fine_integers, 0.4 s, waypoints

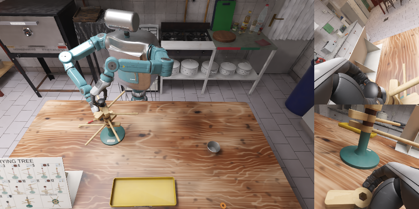R 479 -22 19, -22 38 -90, 86 51 0, 49, tips 16 15 125, 21 78 126, 4 79 125. L 589 138 337, 0 0 -100, -94 35 -1, 32, tips 24 -21 124, 20 -71 126, 4 -66 125. Base. Camera 1032 679 979, -62 -29 -73, -42 91 0
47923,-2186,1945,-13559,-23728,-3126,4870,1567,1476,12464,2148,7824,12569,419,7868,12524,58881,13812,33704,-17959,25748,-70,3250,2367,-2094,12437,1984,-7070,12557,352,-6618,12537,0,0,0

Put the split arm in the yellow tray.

47899,-2276,1982,-13554,-23719,-3117,3642,1529,2051,12464,2147,6958,12571,429,7148,12521,58846,13665,33520,-17903,25867,-33,4016,2116,-1591,12436,2010,-7630,12563,342,-7419,12537,-5,18,0
